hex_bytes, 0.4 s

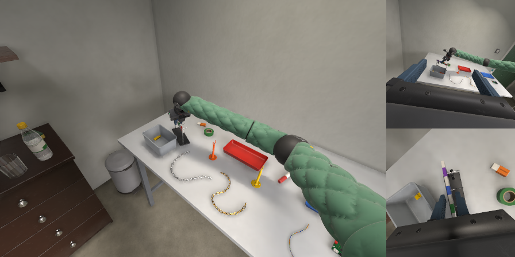R -85 576 794, -16 91 39, 92 0 38, 24. L -508 249 341, 71 7 70, 70 -6 -71, 110. Camera 690, 0 62 79, 100 0 0

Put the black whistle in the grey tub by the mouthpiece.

7FC7FE71F800800800C8A7FE7FC805800800800000
